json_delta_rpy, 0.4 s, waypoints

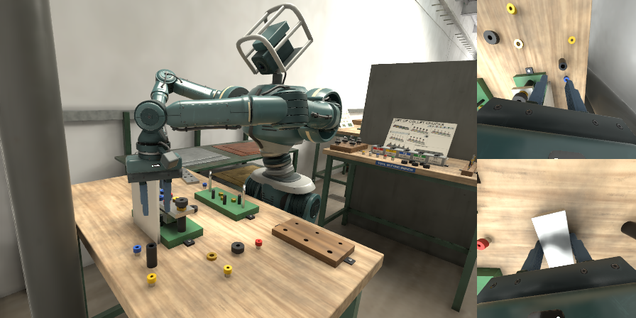R 408 -258 20, 1 0 -100, 26 -97 0, 50. L 607 141 141, -2 0 -100, 94 -33 -1, 36. Base. Camera 854 651 402, -68 -69 -25, -72 69 5

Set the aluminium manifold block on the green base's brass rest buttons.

{"right": {"position": {"x": 0.1, "y": 0.1, "z": 0.5}, "rotation": {"roll": 0.0, "pitch": 0.1, "yaw": 0.0}, "grip": 0.36}, "left": {"position": {"x": 21.8, "y": 4.7, "z": -42.9}, "rotation": {"roll": 0.3, "pitch": -0.5, "yaw": 4.2}}, "base": {"forward": -0.2, "left": -0.1, "turn_left": 0.0}}
